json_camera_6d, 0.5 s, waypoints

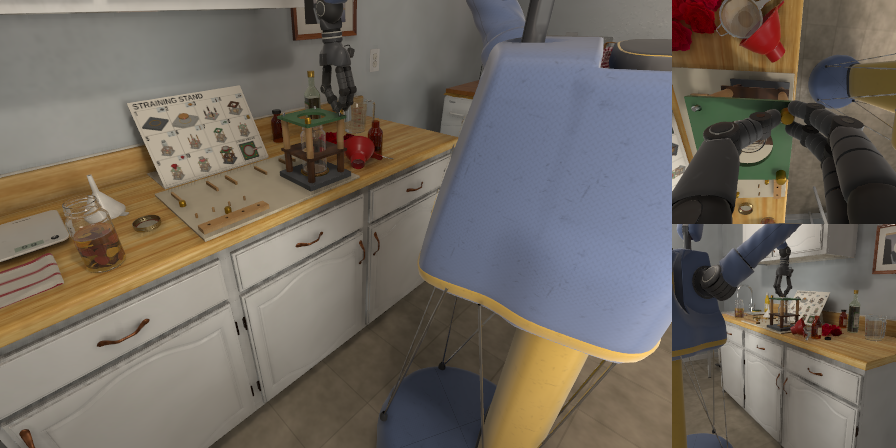R 7 -379 1121, 10 86 50, 66 32 -68, 6, tips 0 -15 176, 15 15 178, -15 13 177. Base. Camera 1426, -2 -85 -52
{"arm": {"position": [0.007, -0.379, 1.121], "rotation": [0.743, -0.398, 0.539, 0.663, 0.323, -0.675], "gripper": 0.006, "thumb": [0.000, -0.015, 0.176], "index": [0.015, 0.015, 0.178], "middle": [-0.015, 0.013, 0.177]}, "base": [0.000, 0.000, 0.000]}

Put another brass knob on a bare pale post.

{"arm": {"position": [0.007, -0.368, 1.128], "rotation": [0.743, -0.398, 0.538, 0.663, 0.324, -0.675], "gripper": 0.000, "thumb": [0.000, -0.002, 0.171], "index": [0.015, 0.003, 0.174], "middle": [-0.015, 0.006, 0.175]}, "base": [0.000, 0.000, 0.000]}
